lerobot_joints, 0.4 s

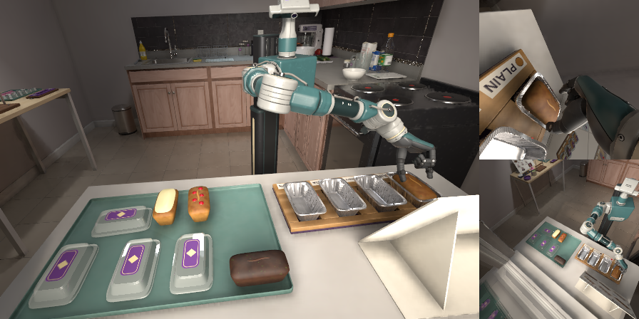R joints 97 26 -107 96 53 -41 13, 634 49 87, 50 -19 -84, 37 93 1, 48, tips 15 3 124, 15 90 126, 6 43 74, -10 40 66, -22 39 60. Torso joints 595. Base. Camera 922 -718 516, -77 42 -49, 50 87 -4
{"j1.pos": 96.7, "j2.pos": 25.6, "j3.pos": -107.3, "j4.pos": 95.7, "j5.pos": 53.0, "j6.pos": -40.9, "j7.pos": 13.4, "grip.pos": 50, "thumb_x.pos": 14.8, "thumb_y.pos": 3.3, "thumb_z.pos": 124.4, "index_x.pos": 15.2, "index_y.pos": 90.2, "index_z.pos": 125.6, "middle_x.pos": 6.2, "middle_y.pos": 43.4, "middle_z.pos": 73.9, "ring_x.pos": -9.7, "ring_y.pos": 40.1, "ring_z.pos": 65.9, "little_x.pos": -21.7, "little_y.pos": 39.2, "little_z.pos": 59.5, "t1.pos": 594.7, "forward.pos": 0.0, "left.pos": 0.0, "turn_left.pos": 0.0}

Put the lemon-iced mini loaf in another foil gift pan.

{"j1.pos": 104.9, "j2.pos": 34.3, "j3.pos": -107.5, "j4.pos": 104.6, "j5.pos": 61.0, "j6.pos": -42.8, "j7.pos": 9.1, "grip.pos": 50, "thumb_x.pos": 15.1, "thumb_y.pos": 2.8, "thumb_z.pos": 124.4, "index_x.pos": 15.2, "index_y.pos": 89.8, "index_z.pos": 125.6, "middle_x.pos": 6.3, "middle_y.pos": 43.6, "middle_z.pos": 73.7, "ring_x.pos": -9.8, "ring_y.pos": 40.1, "ring_z.pos": 65.3, "little_x.pos": -21.5, "little_y.pos": 39.2, "little_z.pos": 59.7, "t1.pos": 593.0, "forward.pos": -0.1, "left.pos": -0.1, "turn_left.pos": 0.0}
